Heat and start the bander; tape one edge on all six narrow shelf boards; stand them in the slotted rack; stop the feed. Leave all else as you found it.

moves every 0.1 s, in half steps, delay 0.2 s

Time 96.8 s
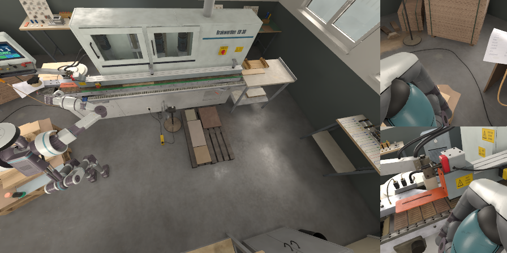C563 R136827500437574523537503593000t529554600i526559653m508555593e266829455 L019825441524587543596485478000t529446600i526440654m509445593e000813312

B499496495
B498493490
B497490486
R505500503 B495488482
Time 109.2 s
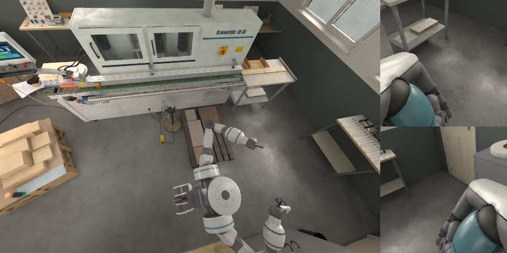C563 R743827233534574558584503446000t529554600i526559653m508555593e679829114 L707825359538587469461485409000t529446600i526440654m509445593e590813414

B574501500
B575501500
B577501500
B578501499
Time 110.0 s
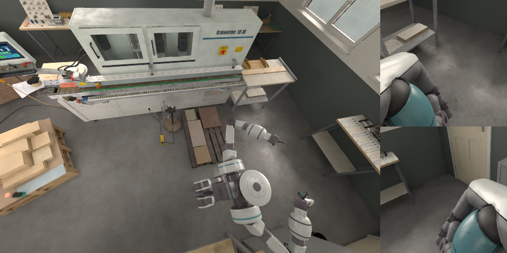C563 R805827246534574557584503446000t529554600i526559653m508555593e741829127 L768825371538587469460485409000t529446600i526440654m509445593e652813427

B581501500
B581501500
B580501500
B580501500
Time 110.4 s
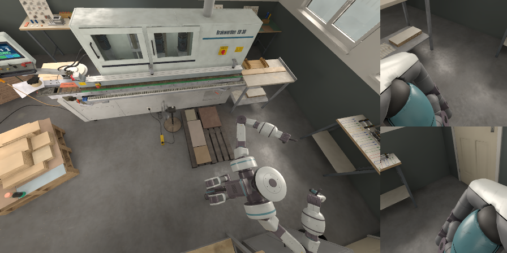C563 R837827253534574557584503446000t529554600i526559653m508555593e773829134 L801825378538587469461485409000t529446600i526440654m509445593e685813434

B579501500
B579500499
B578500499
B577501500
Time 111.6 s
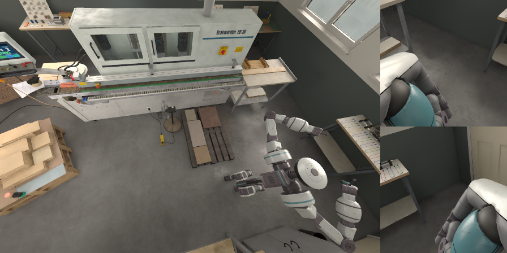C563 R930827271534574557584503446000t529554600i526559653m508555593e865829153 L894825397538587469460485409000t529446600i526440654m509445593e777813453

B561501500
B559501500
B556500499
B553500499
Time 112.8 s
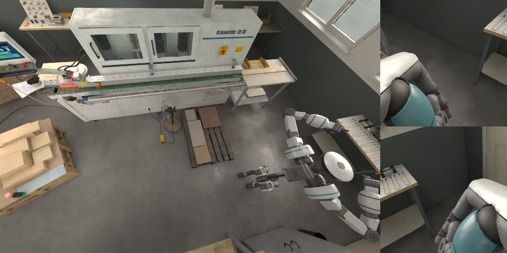C563 R994827284534574557584503446000t529554600i526559653m508555593e926829165 L958825410538587468460485410000t529446600i526440654m509445593e839813466

B524501500
B520500500
B517500500
B514500500
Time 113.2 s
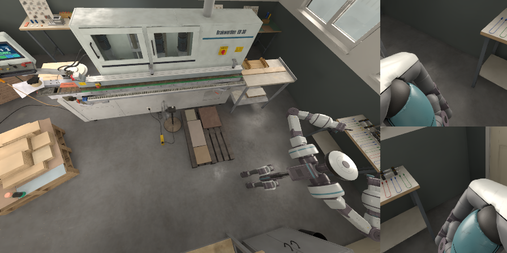C563 R999827287534574557584503446000t529554600i526559653m508555593e936829167 L969825412538587469460485410000t529446600i526440654m509445593e849813468

B510500500
B506500500
hold
hold
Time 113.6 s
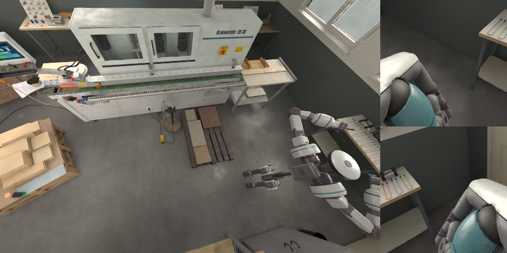C563 R999827288534574557584503446000t529554600i526559653m508555593e941829168 L974825413538587469460485410000t529446600i526440654m509445593e853813469

hold
B502500501
B505501504
B510502508
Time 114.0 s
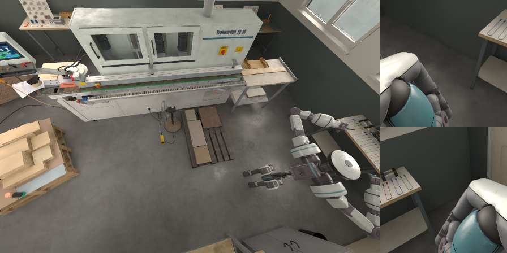C563 R999826287534574557584503446000t529554600i526559653m508555593e941829168 L973824413538587469460485410000t529446600i526440654m509445593e854813469

B515503513
B520504517
B524505521
B529507525
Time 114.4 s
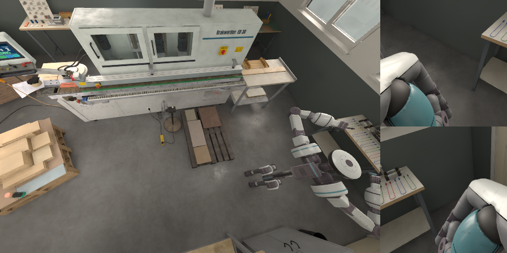C563 R999826296532574559586503449000t529554600i526559653m508555593e951829174 L975824420539587470463485408000t529446600i526440654m509445593e853813472

B533508530
B538509534
B542510537
B546511540
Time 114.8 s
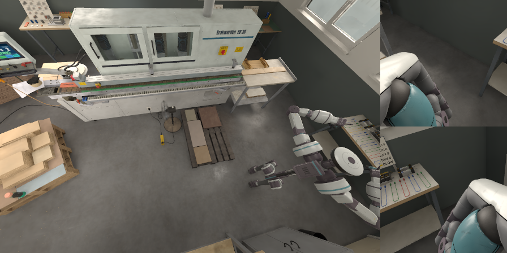C563 R999826314528574561589503455000t529554600i526559653m508555593e972829191 L976824435541587473470485406000t529446600i526440654m509445593e851813480

B550512544
B553513547
B557514550
B560515553
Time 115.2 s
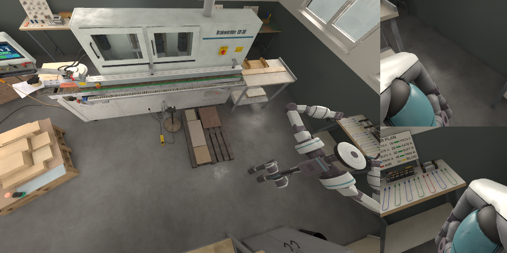C563 R999827347521574564594503466000t529554600i526559653m508555593e999829220 L976824462544587478481485403000t529446600i526440654m509445593e846813491

B563516556
B565516558
B568517560
B570518562
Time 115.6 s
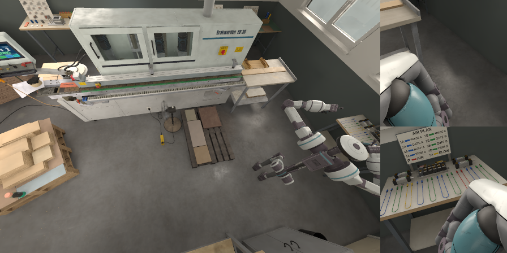C563 R999827398509574566598503483000t529554600i526559653m508555593e999829261 L971825500547587486499485401000t529446600i526440654m509445593e839813504

B572519564
B573519565
B575520566
B576520567
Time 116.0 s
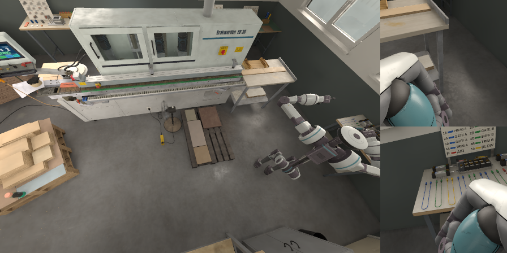C563 R999827445498574567600503499000t529554600i526559653m508555593e999829315 L960825533549587494514485402000t529446600i526440654m509445593e827813518

B576520568
B576520568
B576520567
B576520567
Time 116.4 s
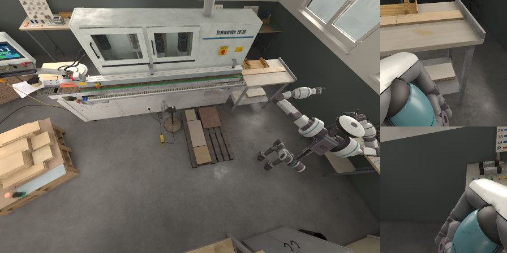C563 R999827503485574565598503518000t529554600i526559653m508555593e999829377 L940825570549587503533485407000t529446600i526440654m509445593e813813530

B575520567
B574520566
B573519565
B572519564
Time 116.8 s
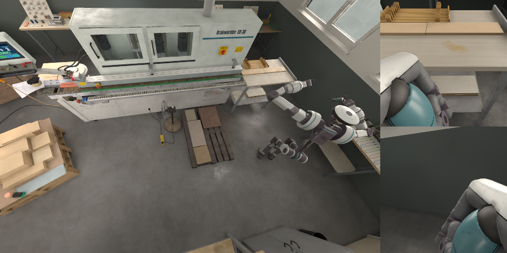C563 R999827559473574561593503537000t529554600i526559653m508555593e999829442 L914825603548587512550485415000t529446600i526440654m509445593e796813539

B570518562
B568517560
B565516558
B563516555
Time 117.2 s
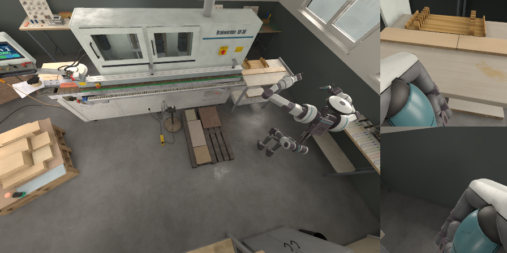C563 R999827608463575555585503553000t529554600i526559653m508555593e999829502 L883825629545587521565485426000t529446600i526440654m509445593e779813544

B560515552
B556514550
B553513547
B549512544
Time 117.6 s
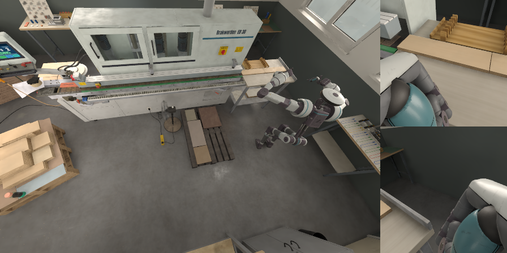C563 R984827646454575549575503566000t529554600i526559653m508555593e999829552 L853825647541587528576485437000t529446600i526440654m509445593e765813546

B546511540
B541510537
B537509533
B533507529
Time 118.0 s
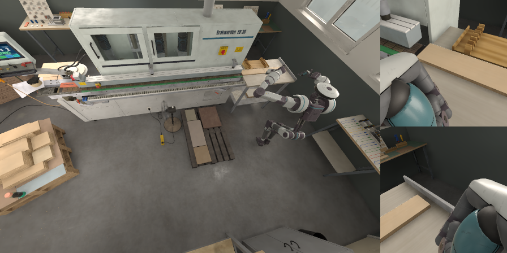C563 R957827672449575543567503575000t529554600i526559653m508555593e999829590 L828825657537587532583485447000t529446600i526440654m509445593e753813546

B529506525
B524505521
B519504517
B514503512
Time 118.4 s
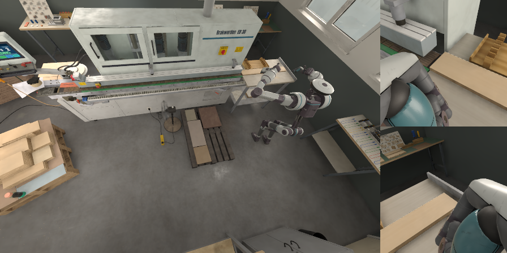C563 R937827689445575538560503580000t529554600i526559653m508555593e999829612 L809825662534587536587484454000t529446600i526440654m509445593e746813545

B509502508
hold
hold
hold
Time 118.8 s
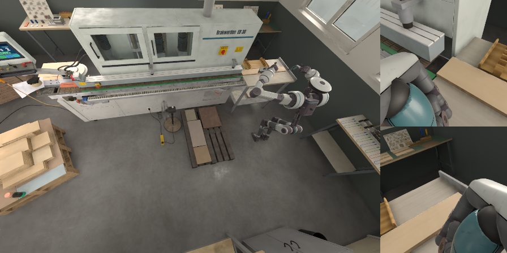C563 R931827694444575537558503582000t529554600i526559653m508555593e999829620 L803825663533587536589484456000t529446600i526440654m509445593e743813545

R493510523502500493500 L513504500503500501500
R484522554503500484500 L523512505504500501500
R474534580505500477500 L530518507504500501500
R470540594506502475500e444504546 L530516507504500501500
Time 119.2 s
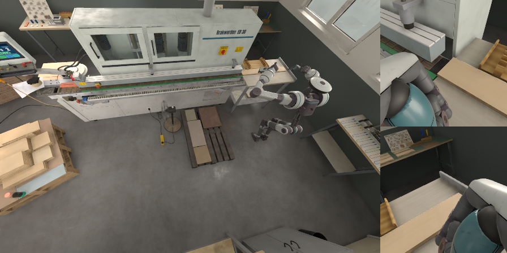C563 R931828696447576537558500582000t529554600i526559653m508555593e999830622 L806825662533587538589486456000t529446600i526440654m509445593e744813546

R470542600508502472500e438502548 L531512505504500501500
R472542600508502472500e435498547 L530512503504500501500
R470542600510502472500e433500545 L530514503504500501500
R468542601510502472500e428498545 L531514505505500503500
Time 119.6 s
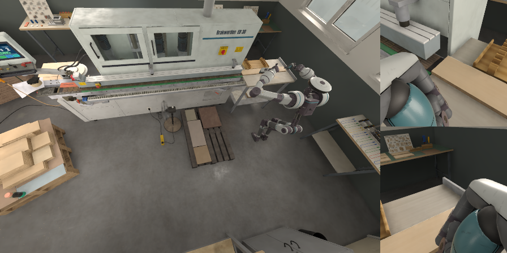C563 R925836716461583540557487581000t529554600i526559653m508555593e999831632 L812828664532586540589487456000t529446600i526440654m509445593e744815550

R468544601510500472500e427500541 L529514505507500502500
R471544602510500472500e423498540 L529514505
R470544600510500472500e421500536 L528512503504500501500
R470546600510502472500e417500536 L530514503504500501500
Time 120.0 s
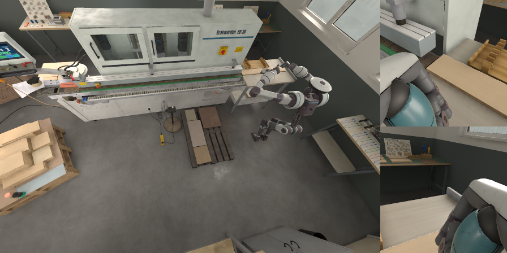C563 R920846737479587544553472580000t529554600i526559653m508555593e999830641 L818831665531584544589490456000t529446600i526440654m509445593e746817554

R471548596508502472500e416500532 L528514503506500500500
R473554585509500476500e422508526 L531514505504500501500
R482562559507500483500e444516514 L531512505504500501500
R492570528e472528503 L531512505504500501500
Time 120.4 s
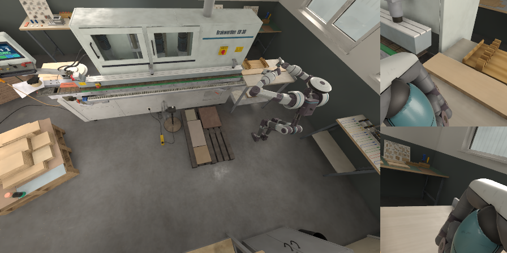C563 R915856757497588548546459578000t529554600i526559653m508555593e999830648 L824834666531583547589492455000t529446600i526440654m509445593e747819558

R500564500e496532495 L530512503507500502500
R506550481502500499500e513528489 L532512502
R511528465502500499500e527518487 L530514503504500501500
R518512452e539510485 L529514505504500501500
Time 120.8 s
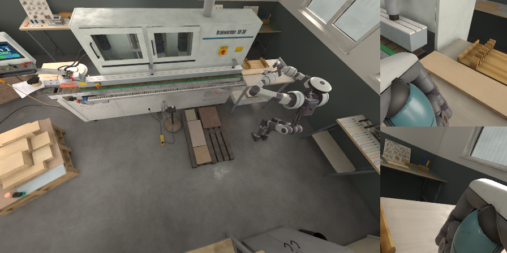C563 R913869762502587550544454578000t529554600i526559653m508555593e997836647 L830836667530582550589495455000t529446600i526440654m509445593e749821563

R521504442i500501500e546504485 L531514505504500501500
R521502436e549506482 L530512503505500503500
R520500426e550508479 L530512503507500502500
R520500415e550504479 L530514503
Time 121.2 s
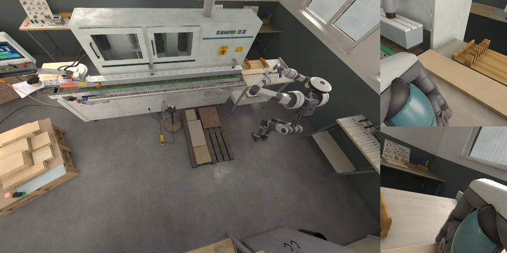C563 R917871752502586551544453577000t529554600i526560654m508555593e999837644 L836839668529580552589497455000t529446600i526440654m509445593e752823568

R520502409e551504477 L531514505504500501500
R518502408e545508477 L531514505505500503500
R512500414i499501500e534506482 L531514505505500503500
R501498422e522504489 L530514503504500501500
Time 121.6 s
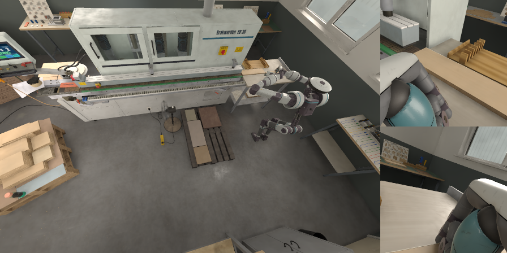C563 R921871734502586551544453577000t529554600i526560654m508555593e999839639 L842842669528578555589499455000t529446600i526440654m509445593e755826573

R494488437e509500495 L528512503504498501500
R494474451e508494497 L529512505506500500500
R518452471i500502501e522478495 L531514505507500502500
R548438486e546466485 L530514503
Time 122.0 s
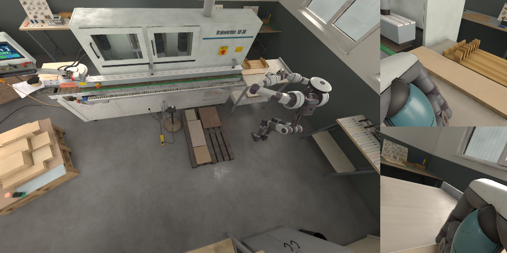C563 R921869719502586551544453577000t529554600i526560654m508555593e999839637 L849844670527577558590502455000t529446600i526440654m509445593e758829579

R581450490i500501500e573468465 L532512502504500501500
R602474483500498500500i500499500e593478444 L531514505504500501500
R613488477e603482430 L531514505505500503500
R613488477500498500500e603478424 L531514505505500503500
